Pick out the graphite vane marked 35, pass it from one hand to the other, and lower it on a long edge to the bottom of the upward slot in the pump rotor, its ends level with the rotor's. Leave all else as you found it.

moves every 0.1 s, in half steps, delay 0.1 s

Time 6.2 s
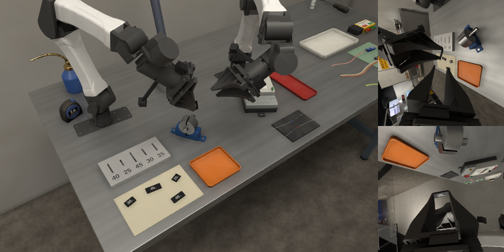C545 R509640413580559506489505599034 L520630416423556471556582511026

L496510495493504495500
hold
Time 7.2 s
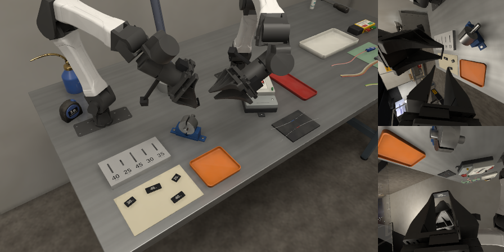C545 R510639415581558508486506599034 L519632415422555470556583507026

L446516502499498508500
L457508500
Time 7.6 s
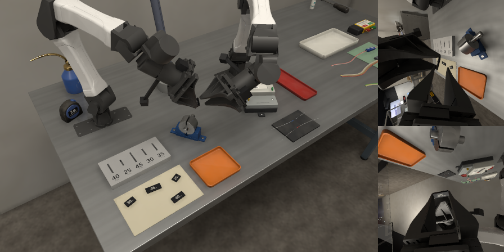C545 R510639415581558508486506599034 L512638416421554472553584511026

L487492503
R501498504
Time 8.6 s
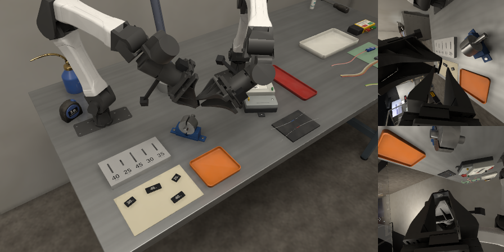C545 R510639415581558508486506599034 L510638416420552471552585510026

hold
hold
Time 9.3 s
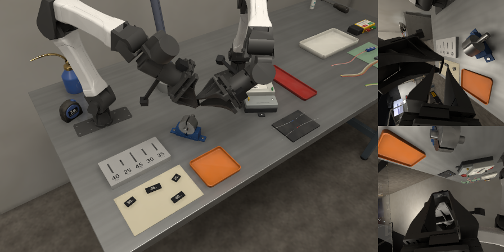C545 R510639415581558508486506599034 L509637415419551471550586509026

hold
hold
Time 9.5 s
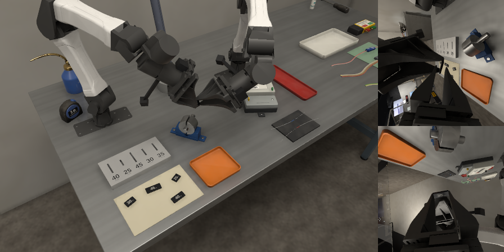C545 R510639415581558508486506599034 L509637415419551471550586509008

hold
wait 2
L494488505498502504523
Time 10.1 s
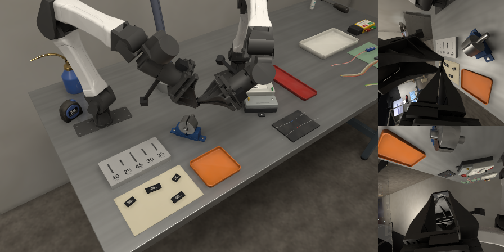C545 R510639415581558508486506599034 L509637415419551471551586509014

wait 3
L494494499498500501500
L496498495499498498500
L498500494499496496500
hold
hold
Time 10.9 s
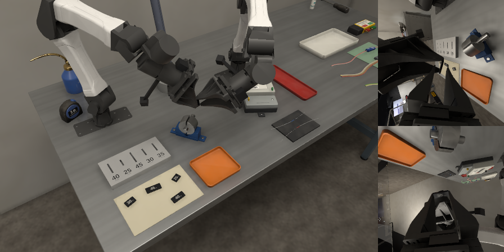C545 R510639415581558508486506599034 L509638415419551471551586510026

L498500494500496497500
hold
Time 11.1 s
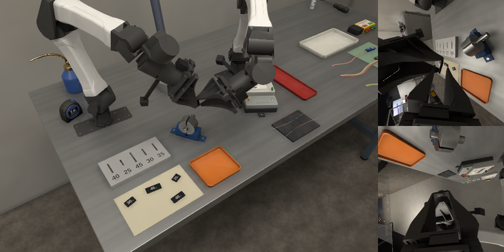C545 R510639415581558508486506599034 L510638415420552471551585510026

hold
hold
hold
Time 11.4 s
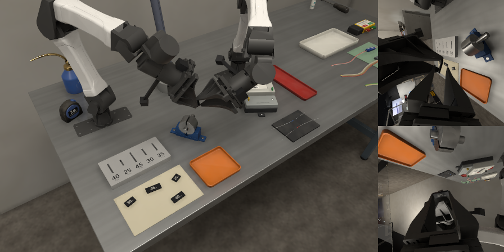C545 R510639415581558508486506599034 L510638415420552470551585511026

hold
L496498495499498498474
hold
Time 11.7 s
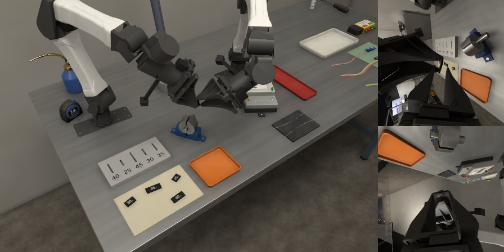C545 R510639415581558508486506599034 L510638415420552470551585511026

hold
hold
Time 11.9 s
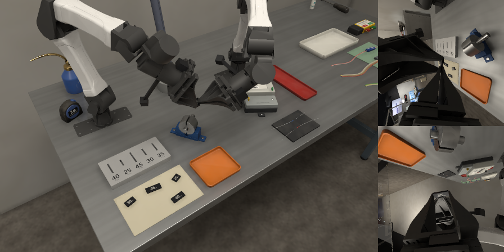C545 R510639415581558508486506599034 L509638415420552470551585511003

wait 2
L498500497498498497523
hold
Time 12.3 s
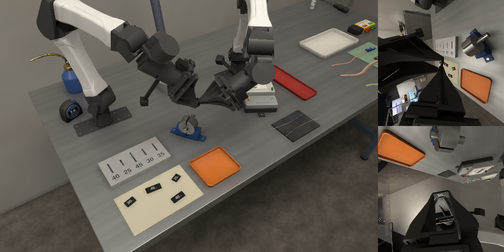C545 R510639415581558508486506599034 L509638415420552470551585511003

hold
hold
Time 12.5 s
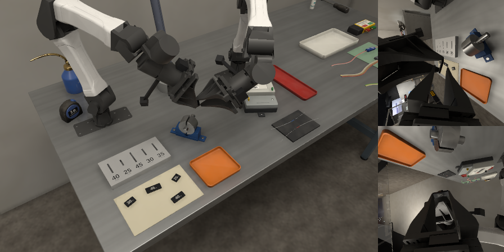C545 R510639415581558508486506599034 L510638415420552470551585511026

hold
hold
L495498497
L493500495
L495500497
L493500498
L494500499
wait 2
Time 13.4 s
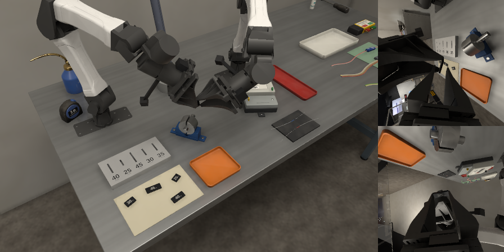C545 R510639415581558508486506599034 L509638415420552470551585511026

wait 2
L496500501502500499474
hold
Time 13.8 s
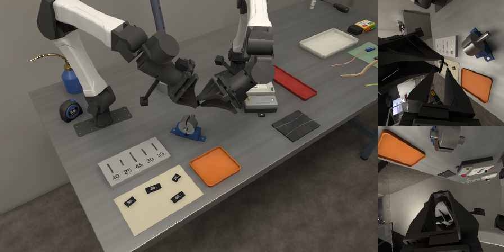C545 R510639415581558508486506599034 L509638415420552470551585511026

hold
hold
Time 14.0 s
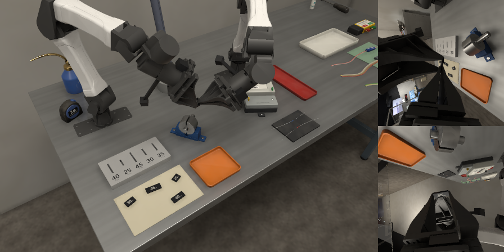C545 R510639415581558508486506599034 L509638415420552470551585511003

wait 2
R501498504500498497522
hold
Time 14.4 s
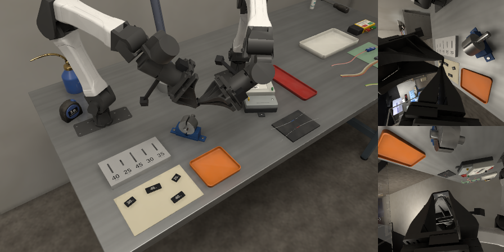C545 R510639415581558508486506599034 L509638415420552470551585511003

hold
hold
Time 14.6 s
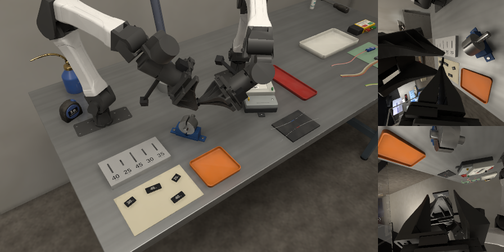C545 R510639415581558508486506599056 L509638415420552470551585511003

R475494504500496503500 L502506506501500489500
R431490506499494508500 L515514519503504472500
R380488500492490522500 L521528527506508449500
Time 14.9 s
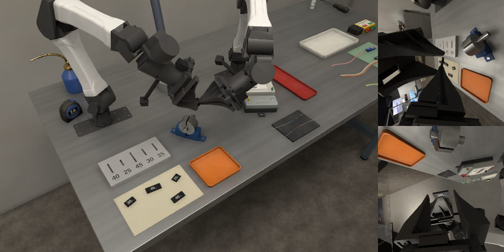C545 R510639415581558508486506599056 L509638415420552470551585511003

R331488492481490538500 L516542530506516427500
R307490493476484547500 L508552529504524411500
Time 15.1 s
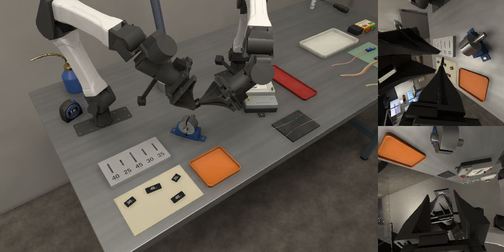C545 R506638414581559507486506599056 L510639416423556471555582512003

R306490502479474547500 L499564531505530402500
R310492507485468542500 L499578534507534398500
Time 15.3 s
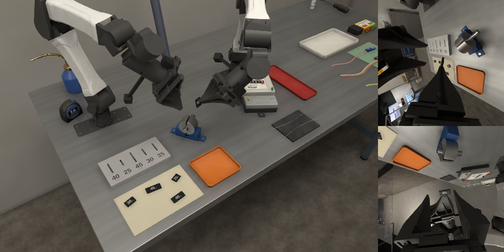C545 R496637412577564504486510599056 L510638416430566471567574508003

R315500507493466536500 L506580533506538397500
R332506509504468528500 L511572527503542396500
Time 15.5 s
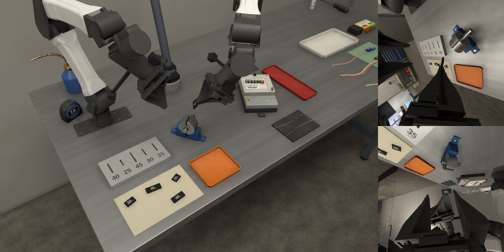C545 R484636411570571502483514598056 L507642417442577475579561502003

R360508506509472518500 L514562517498546400500
R393506500512480509500 L510554510495546410500
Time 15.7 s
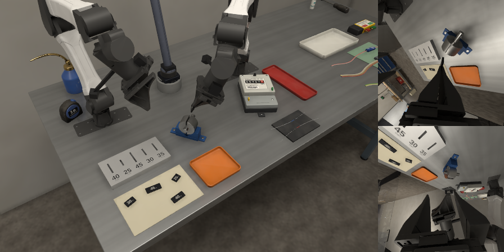C545 R472636408564577502480514597056 L506646419456587480590544496003

R427502491510488503500 L505548506495542422500
R456498489506494498500 L503542508496534440500
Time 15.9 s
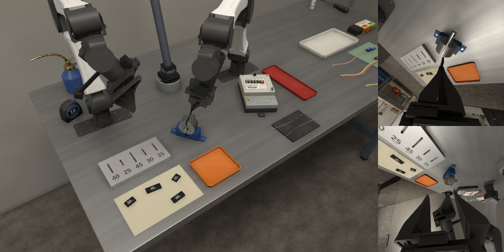C545 R463638407560580505478511597056 L504649419471594481595527486003

L502536503497526454500
L503526500497518470500
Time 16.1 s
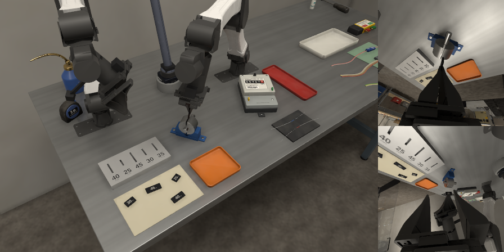C545 R458639406559580507478507597056 L503652420483597482597513477003

R502488499 L502516499496512482500
L502510499
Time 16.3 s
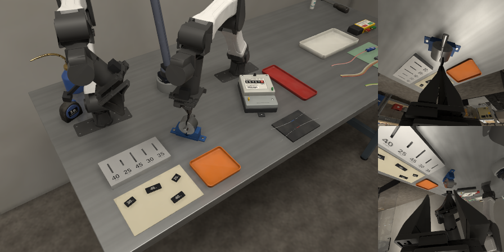C545 R456639406559580508478507597056 L503654421490598482596505472003

hold
L500506500
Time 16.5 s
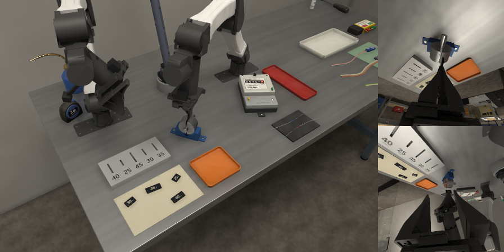C545 R456639406559580508477507597056 L503654420492598481596502471003

hold
hold
hold
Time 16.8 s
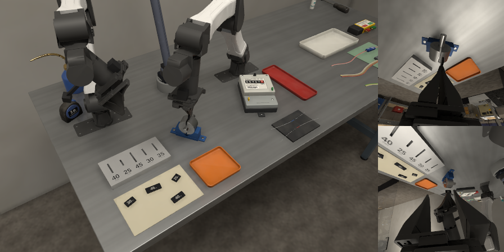C545 R456639406559580508476508597056 L504654420493598481596502471003

L496522508506504495500
L493536513509504493500
L491534515
L488530514508506494500
hold
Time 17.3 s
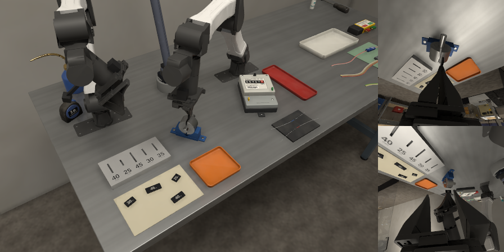C545 R456639406559580508476508597056 L503654421493598481596502470003

hold
hold
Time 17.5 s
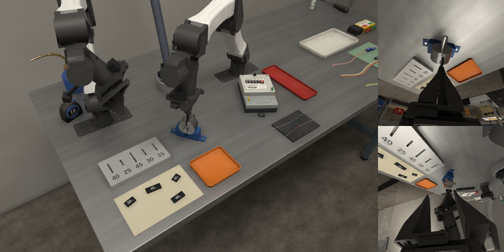C545 R456639406559580508476508597056 L502655421493598482595501469003

hold
L502522506
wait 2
L502528506506502495500
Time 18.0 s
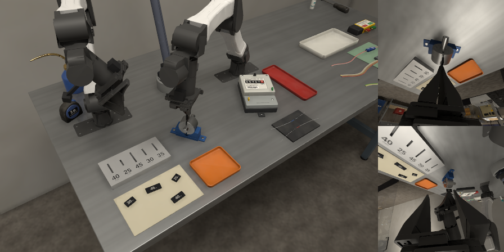C545 R456639406559580508476508597056 L502655421493598482595501469003

L501534504508502494500
L501540504511502494500
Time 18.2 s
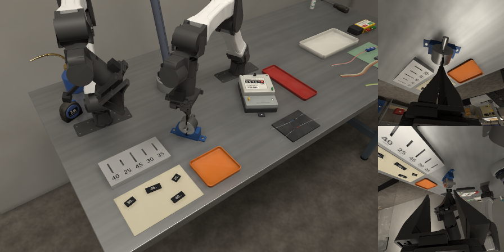C545 R456639406559580508476508597056 L502656422493598483595501469003

L499546506511502494500
L499550506512502493500
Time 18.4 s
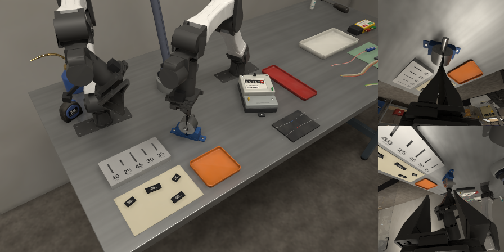C545 R456639406559580508476508597056 L502656422493598483595501469003

L499548506
L501542504509500493500
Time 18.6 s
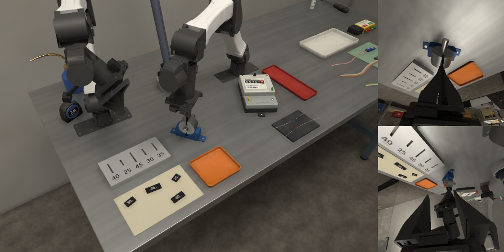C545 R456639406559580508476508597056 L502658422494599485595501469003

hold
hold
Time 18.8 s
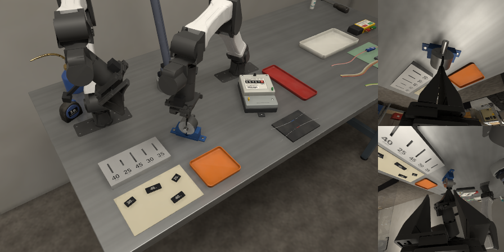C545 R456639406559580508476508597056 L502660422495599486595501469003

hold
hold
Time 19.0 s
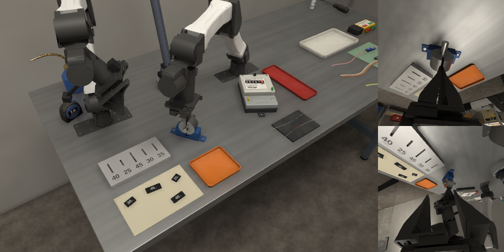C545 R456639406559580508476508597056 L502661422495599487595501469003

L500522500505502496513
hold
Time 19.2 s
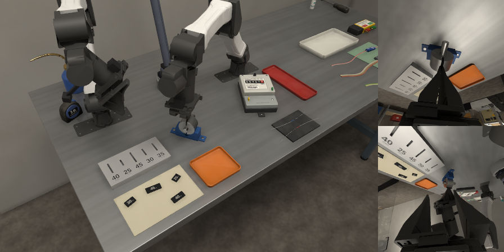C545 R456639406559580508476508597056 L502661422495599487595501469005

hold
hold
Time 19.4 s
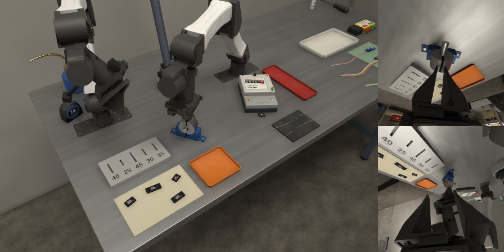C545 R456639406559580508476508597056 L502661422495599487595501469016

L500516503503500498500
L501498504497500500500
L500482510492498503484
L505482526491498505500
L510488543
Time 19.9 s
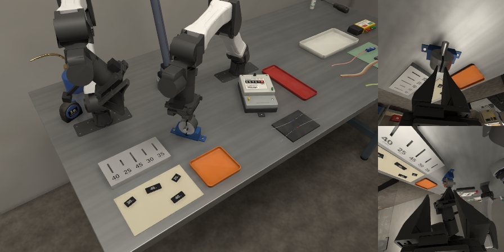C545 R456639406559580508476508597056 L502660422495599487595501469009

L511498547494498502500
L510506545497498500500
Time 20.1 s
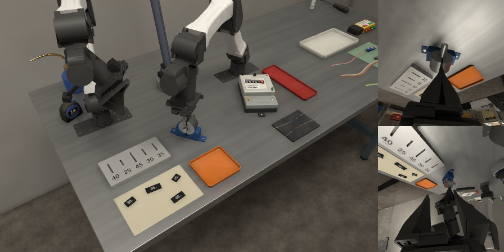C545 R456639406559580508476508597056 L503660424494599486595501469000

L506510531497500500500
L501510514497500500500
